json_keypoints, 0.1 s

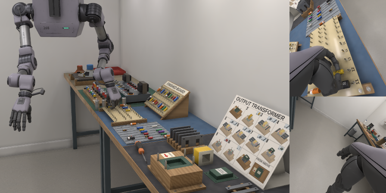R 621 -38 901, 0 -1 -100, 100 0 0, 96, tips 15 -12 123, 26 105 124, 5 106 125, -16 106 122, -40 102 103. L 101 329 834, -27 -16 -95, -73 -61 30, 0, tips 15 -35 108, 22 -56 110, 5 -45 62, -12 -43 56, -28 -40 50. Base. Camera 2275 601 1516, -96 -2 -27, -3 100 1
{"right": {"points": [620.4, -36.8, 1020.9, 562.7, -38.2, 900.8, 678.7, -38.2, 901.0], "thumb": [15.0, -12.0, 123.1], "index": [25.9, 105.4, 124.4], "middle": [5.0, 106.3, 125.3], "ring": [-16.1, 106.2, 121.7], "little": [-39.7, 102.0, 103.2]}, "left": {"points": [132.8, 347.4, 947.9, 93.6, 322.6, 836.8, 108.3, 334.8, 830.7], "thumb": [15.4, -35.5, 108.1], "index": [21.6, -55.5, 109.5], "middle": [5.0, -45.3, 62.3], "ring": [-11.8, -43.3, 55.8], "little": [-27.7, -40.0, 50.5]}, "base": [0.0, 0.0, 0.000]}

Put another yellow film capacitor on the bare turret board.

{"left": {"points": [132.9, 347.4, 944.9, 93.4, 322.5, 833.9, 108.5, 334.9, 827.6], "thumb": [16.5, -41.0, 105.6], "index": [21.7, -49.3, 106.0], "ring": [-11.7, -43.3, 55.8], "little": [-27.5, -40.0, 50.4]}, "base": [0.0, 0.2, 0.000]}
